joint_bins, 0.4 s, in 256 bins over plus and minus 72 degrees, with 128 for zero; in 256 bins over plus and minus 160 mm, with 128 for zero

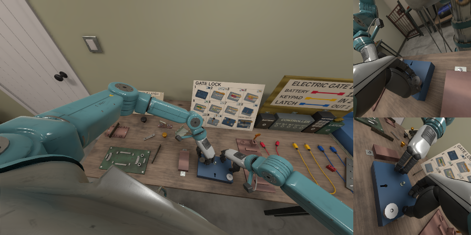R joints 42 40 -70 109 42 -51 12, 396 -88 49, 1 -1 -100, 59 81 0, 33, tips 15 22 124, 21 69 125, 4 72 125. L joints 73 25 -104 88 106 -44 -61, 371 25 51, 0 0 -100, 33 94 0, 15, tips 16 -31 124, 22 -65 126, 4 -56 124. Torso joints 425. Base. Camera 103 35 619, 60 30 -75, 45 -89 0

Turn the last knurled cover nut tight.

128 128 128 128 128 128 128 98 128 128 128 128 128 128 128 128 128 125 115 135 108 140 97 84 1 128 127 128 128 129 128 128 128 128 128 128 128 128
